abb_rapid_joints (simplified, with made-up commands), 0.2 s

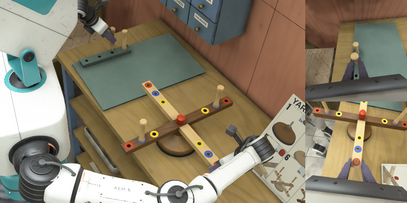R joints 79 28 -77 47 -76 86 -85, 594 -183 891, -9 44 -89, 98 20 0, 36. L joints 63 97 -77 115 -120 51 50, 454 528 907, 53 19 -83, 34 -94 -1, 14. Torso joints 359. Base. Camera 49 -795 2002, 29 62 -73, 93 -36 7
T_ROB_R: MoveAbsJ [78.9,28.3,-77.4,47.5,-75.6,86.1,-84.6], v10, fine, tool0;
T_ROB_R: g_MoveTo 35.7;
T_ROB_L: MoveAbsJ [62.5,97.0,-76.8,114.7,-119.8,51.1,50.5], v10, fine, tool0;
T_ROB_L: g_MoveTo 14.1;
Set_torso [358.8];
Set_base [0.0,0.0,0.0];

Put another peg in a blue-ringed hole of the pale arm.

T_ROB_R: MoveAbsJ [78.9,28.3,-77.4,47.4,-75.6,86.1,-84.7], v10, fine, tool0;
T_ROB_R: g_MoveTo 0.0;
T_ROB_L: MoveAbsJ [64.6,96.7,-72.6,118.6,-116.0,56.2,46.8], v300, fine, tool0;
T_ROB_L: g_MoveTo 0.0;
Set_base [0.2,-0.1,0.0];
